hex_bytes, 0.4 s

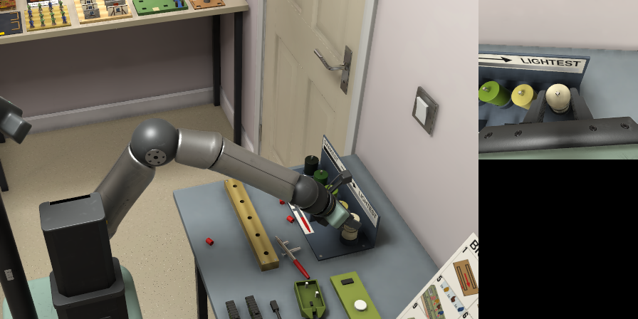R 290 1159 1178, 63 71 33, 46 0 -89, 38. Base. Camera 1241, 1 63 77, 100 -1 0

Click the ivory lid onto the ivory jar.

7AA7FE860800800800B6E800800800
